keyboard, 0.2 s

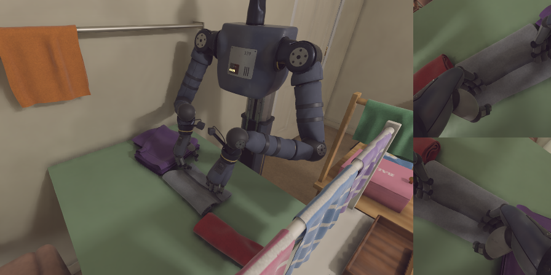R -45 582 732, 44 89 12, -66 42 -62, 29, tips 15 25 124, 21 69 125, 4 69 125, -13 69 122, -27 71 109. L 60 581 620, 16 89 43, 66 -42 62, 29, tips 15 -25 124, 21 -69 125, 4 -69 125, -12 -69 121, -28 -71 109. Base. Camera 1441, 1 53 85, 100 -3 0

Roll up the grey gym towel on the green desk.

R> r14 w1 k1 j1 z12 thumb 0 -3 0 index 0 4 0 middle 0 4 0 ring 0 3 0 little 0 4 0 L> d1 r13 w1 k1 j1 z11 thumb 0 3 0 index 0 -4 0 middle 0 -3 0 ring 0 -4 0 little 0 -4 0
